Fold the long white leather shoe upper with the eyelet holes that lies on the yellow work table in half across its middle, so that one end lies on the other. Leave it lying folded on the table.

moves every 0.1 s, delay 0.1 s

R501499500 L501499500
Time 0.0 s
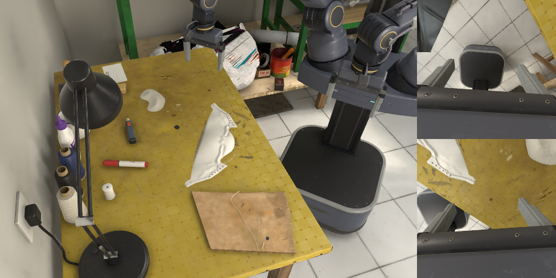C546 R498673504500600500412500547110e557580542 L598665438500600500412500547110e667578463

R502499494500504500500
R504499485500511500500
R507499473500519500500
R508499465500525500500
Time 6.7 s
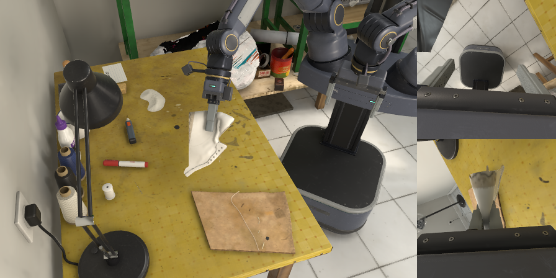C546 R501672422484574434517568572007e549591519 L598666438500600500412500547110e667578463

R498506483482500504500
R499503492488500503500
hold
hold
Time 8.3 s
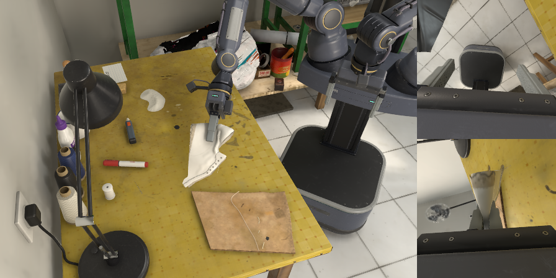C546 R503687429480554418513584552007e527612541 L598666438500600500412500547110e667578463

R510536539506500499500
R510533536507500499500
R509530530506500499500
R507526525505500499500
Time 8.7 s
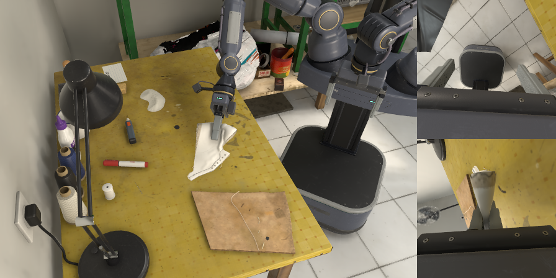C546 R506700442481560422514580559007e526616548 L598666438500600500412500547110e667578463

R505519518504500499500
R503513512503500499523
R502505505
R501498499501500500540
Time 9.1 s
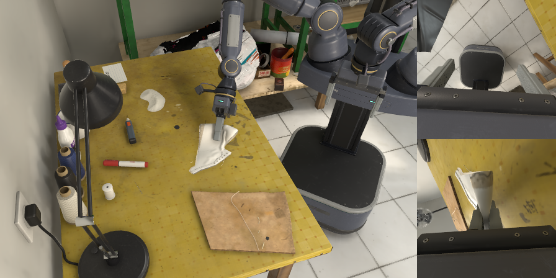C546 R507708449482564425515577562007e525618551 L598666438500600500412500547110e667578463

R500492495500500500540
R499488492500500500540
R498487491500500500538
R499487491500500500529
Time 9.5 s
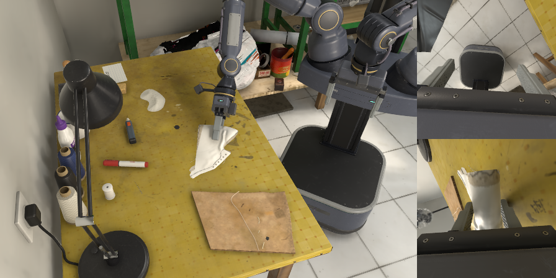C546 R507705447482564426515577562047e526616549 L598666438500600500412500547110e667578463

R500491494
hold
hold
R501499501500500500505
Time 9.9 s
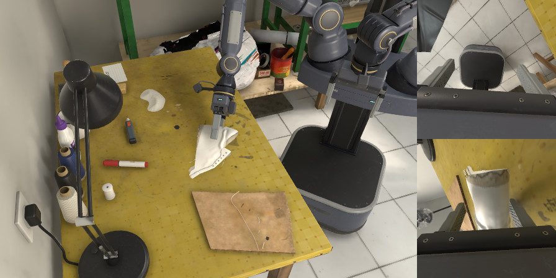C546 R506702444482564426515577562075e527613547 L598666438500600500412500547110e667578463

R502496505
R503494511502500500509
R505494520505500499500
R507495525509500498500
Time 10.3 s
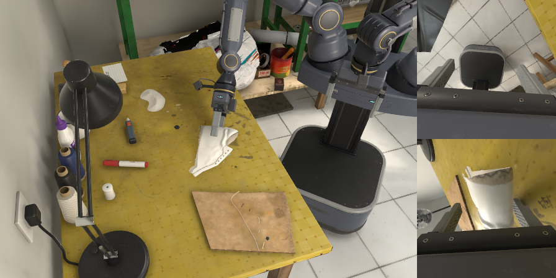C546 R507701449482567428516575565089e529609548 L598666438500600500412500547110e667578463

R508498524515499497500
R507498518519499496500e535458458
R504496513523499495500e536466453
R500494509529497494500e531478450
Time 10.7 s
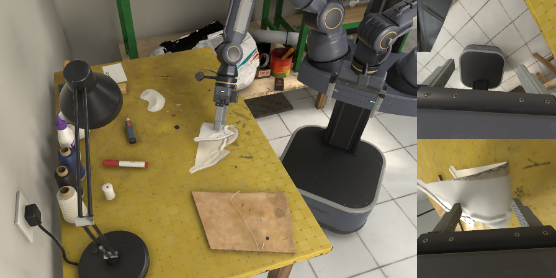C546 R510700456488583446519555581089e542593535 L598666438500600500412500547110e667578463

R497492505533494494491
R494492499533488496500
R493495494530481498485
R491498491522475500500
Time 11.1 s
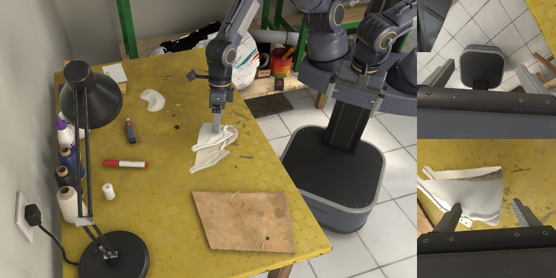C546 R508698457498598481510519598089e548592520 L598666438500600500412500547110e667578463

R491502490512472501500
R494503494504480501500
R498502498501491500500
R501500500500498500500
